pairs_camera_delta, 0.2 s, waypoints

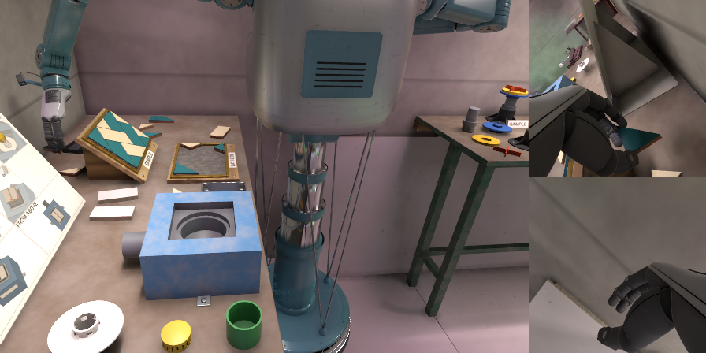R 400 -393 1372, -5 88 47, -13 -47 87, 32, tips 15 23 124, 24 70 125, 7 70 126. L -538 -86 916, -5 88 47, -37 -45 81, 24, tips 16 -23 125, 24 -72 125, 6 -52 124. Base. Camera 490, 5 -88 -47

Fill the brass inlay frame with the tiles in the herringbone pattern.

R: position x=+0 y=+0 z=+0 rotation rx=-0.1 ry=+0.0 rz=+0.0 thumb thumb_x=+0 thumb_y=+0 thumb_z=+0 index index_x=+0 index_y=+0 index_z=+0 middle middle_x=+0 middle_y=+0 middle_z=+0 | L: position x=+11 y=-48 z=-5 rotation rx=+0.1 ry=-1.8 rz=-0.9 grip=-17 thumb thumb_x=+1 thumb_y=-13 thumb_z=-3 index index_x=-1 index_y=+8 index_z=-2 middle middle_x=-1 middle_y=+3 middle_z=-1 | base forward=+0 left=+0 turn_left=+0.0
